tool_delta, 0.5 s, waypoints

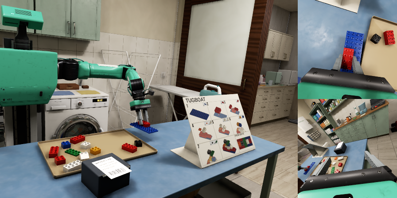R -544 203 678, 89 27 -37, -44 33 -83, 110. L 2 357 1128, 27 91 -32, -75 0 -66, 31. Base. Camera 431, 2 20 98, 100 -8 0

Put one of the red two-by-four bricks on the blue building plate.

R500500500500500500500 L491455527519500457469 B500500500
